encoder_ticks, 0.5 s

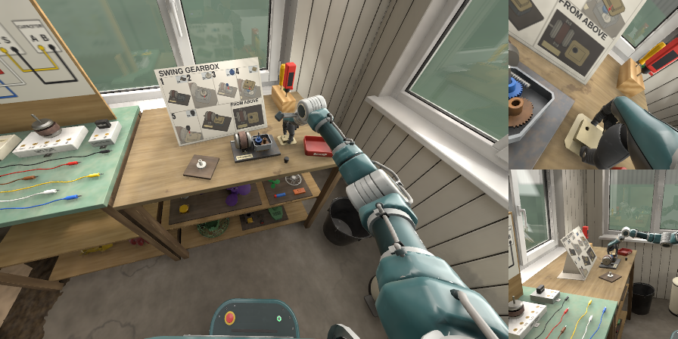R joints 63 23 -46 58 46 -65 8, 749 -140 772, -1 0 -100, 97 25 -1, 24, tips 15 18 124, 14 70 126, 7 45 63, -10 43 56, -22 42 51. Torso joints 554. Base. Camera 131 -2 1272, 65 1 -76, 1 -100 0
2764,2305,1520,2709,2574,1311,2142,24,15,18,124,14,70,126,7,45,63,-10,43,56,-22,42,51,554,0,0,2048

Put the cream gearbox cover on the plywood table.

2768,2306,1522,2712,2576,1303,2142,33,15,14,124,15,81,125,6,44,74,-10,41,63,-22,40,57,554,0,0,2048
